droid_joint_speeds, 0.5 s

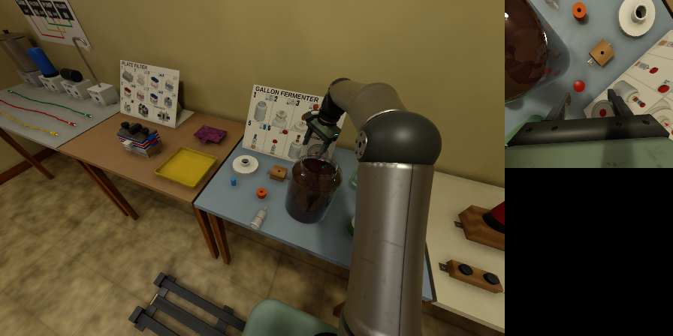R joints -18 38 -5 71 13 73 -131, 618 192 165, -7 15 -99, 63 77 8, 70. Torso joints 396. Base. Camera 6 181 649, 64 27 -72, 39 -92 0

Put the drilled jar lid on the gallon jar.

[-0.44, 0.27, 0.07, -0.35, -0.32, 0.02, -0.18, 0.36, -0.001, 0.000, 0.000, 0.000]
